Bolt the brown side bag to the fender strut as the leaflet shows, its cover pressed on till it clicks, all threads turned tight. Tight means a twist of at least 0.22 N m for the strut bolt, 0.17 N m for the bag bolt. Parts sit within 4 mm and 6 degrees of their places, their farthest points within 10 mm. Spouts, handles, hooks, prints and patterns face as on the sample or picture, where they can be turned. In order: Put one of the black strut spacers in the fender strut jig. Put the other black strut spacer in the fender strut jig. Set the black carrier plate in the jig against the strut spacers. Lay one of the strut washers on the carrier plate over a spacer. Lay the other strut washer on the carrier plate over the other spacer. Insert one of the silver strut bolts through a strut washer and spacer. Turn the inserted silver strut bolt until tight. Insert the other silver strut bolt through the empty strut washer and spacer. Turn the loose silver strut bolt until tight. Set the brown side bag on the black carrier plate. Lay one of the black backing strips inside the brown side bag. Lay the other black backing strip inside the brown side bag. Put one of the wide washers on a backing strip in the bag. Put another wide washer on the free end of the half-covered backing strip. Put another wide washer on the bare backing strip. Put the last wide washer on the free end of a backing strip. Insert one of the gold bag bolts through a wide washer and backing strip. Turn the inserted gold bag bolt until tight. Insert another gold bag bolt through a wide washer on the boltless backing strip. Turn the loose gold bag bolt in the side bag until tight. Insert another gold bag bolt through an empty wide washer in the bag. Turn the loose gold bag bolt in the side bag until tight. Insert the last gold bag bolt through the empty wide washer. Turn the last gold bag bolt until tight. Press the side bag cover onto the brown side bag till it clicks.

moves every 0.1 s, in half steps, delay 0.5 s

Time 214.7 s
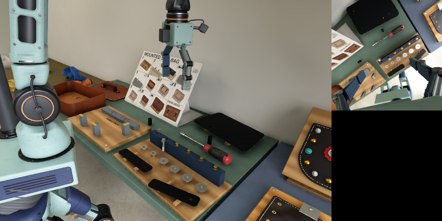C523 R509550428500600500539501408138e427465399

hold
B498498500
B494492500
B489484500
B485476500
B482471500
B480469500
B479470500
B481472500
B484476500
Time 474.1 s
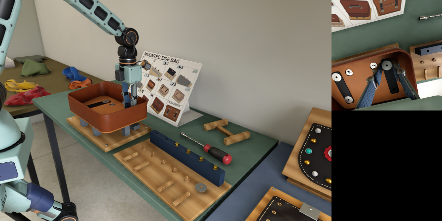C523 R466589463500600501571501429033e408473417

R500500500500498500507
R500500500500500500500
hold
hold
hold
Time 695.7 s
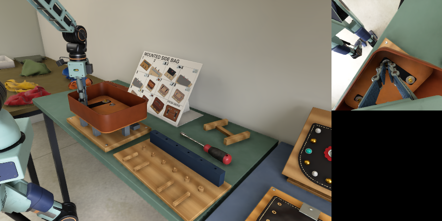C523 R413589478499600499490501599010e389467412

R499500501500604500500
R500500503500604500500
R500500503499604499500
R500500503499604499500
R501500501500606500500
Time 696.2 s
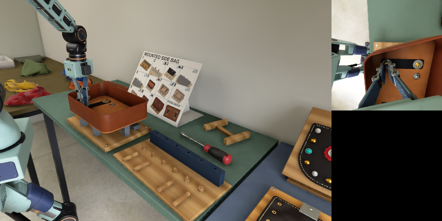C523 R413589478499600499557501582010e388467413

R501500501500606500500
R501500501499602499500
R501500501499604499500
R501500501500606500500
R501500501501604499500
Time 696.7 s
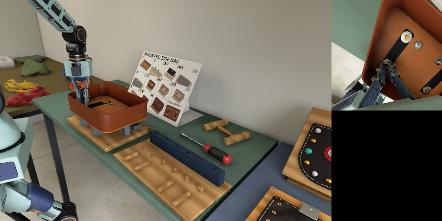C523 R413589478499600499600501499010e387467414

R501500501500604497500
R501500501499604499500
R503500500500604500500
R503500500499604499500
R503500500499604499500
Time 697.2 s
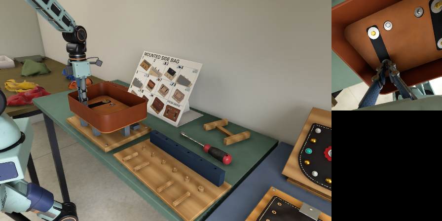C523 R413589478498600499562500422010e386466414

R503500500499604499500
R503500500499604499500
R501500499499604499500
R501500499499598499500
R501500499499560499500
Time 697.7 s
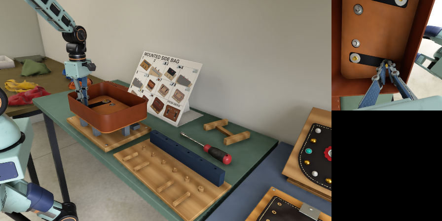C523 R413589478498600500469499405010e385466415

hold
hold
R501500499500500500500
hold
R501500499500500500510
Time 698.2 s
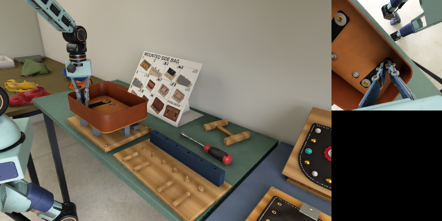C523 R413589478498600499402498480010e384466415

hold
hold
hold
hold
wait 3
R500500500500496500500
